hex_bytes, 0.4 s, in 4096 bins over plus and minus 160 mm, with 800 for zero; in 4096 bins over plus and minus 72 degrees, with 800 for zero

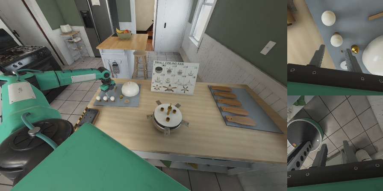R 582 377 -198, 0 100 0, 86 0 -52, 38. L -277 570 582, 1 100 0, 53 0 85, 49. Base. Head 30 45. Camera 678, 0 71 71, 100 0 0

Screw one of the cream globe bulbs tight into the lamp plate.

800800800800800800A7C8947F283A7FC80E7968EE800800800800800
